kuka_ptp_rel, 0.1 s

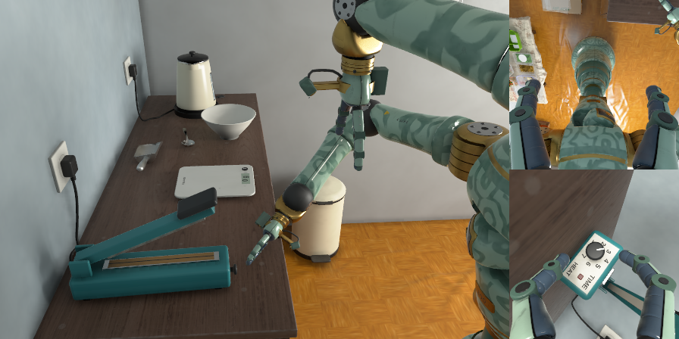R joints 92 65 -120 102 56 6 -6, 478 -183 40, 65 61 -46, -4 63 78, 41, tips 0 -26 96, 0 26 97. L joints 156 13 -115 76 -34 99 -35, 357 15 400, 0 0 -100, 0 -100 0, 83, tips 0 50 96, 0 -49 97. Torso joints 311. Camera 505 502 643, -5 -87 -49, -100 6 0

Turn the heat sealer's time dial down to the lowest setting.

R: PTP_REL {A1 -0.82, A2 0.16, A3 0.90, A4 0.18, A5 0.10, A6 -0.31, A7 -0.44}
R: GRIP(40.6)
